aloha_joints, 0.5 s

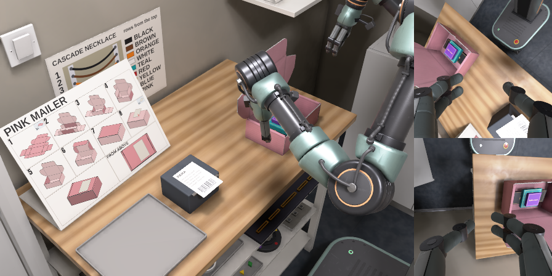R joints -1 9 126 20 -113 -80, 412 -227 210, 17 15 -97, -2 99 15, 25, tips 0 -22 145, 12 21 146, -12 20 146. L joints -9 37 125 61 -95 -30, 373 240 216, 8 -42 -90, -54 74 -39, 63, tips 0 41 146, 12 -40 146, -12 -40 147. Torso joints 854. Base. Camera -61 1018 927, 48 -59 -65, -78 -62 -1
[-0.149, 0.653, 2.179, 1.064, -1.650, -0.525, 0.50, 0.000, 0.041, 0.146, 0.012, -0.040, 0.146, -0.012, -0.040, 0.147, -0.021, 0.164, 2.195, 0.341, -1.970, -1.397, 0.20, 0.000, -0.022, 0.145, 0.012, 0.021, 0.146, -0.012, 0.020, 0.146, 0.854, 0.000, 0.000, 0.000]

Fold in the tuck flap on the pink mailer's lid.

[-0.061, 0.645, 2.091, 1.140, -1.670, -0.503, 0.34, 0.000, 0.029, 0.146, 0.012, -0.028, 0.146, -0.012, -0.028, 0.147, 0.019, 0.310, 2.147, 0.592, -1.950, -1.129, 0.20, 0.000, -0.021, 0.145, 0.012, 0.021, 0.146, -0.012, 0.021, 0.147, 0.854, 0.000, 0.000, 0.000]
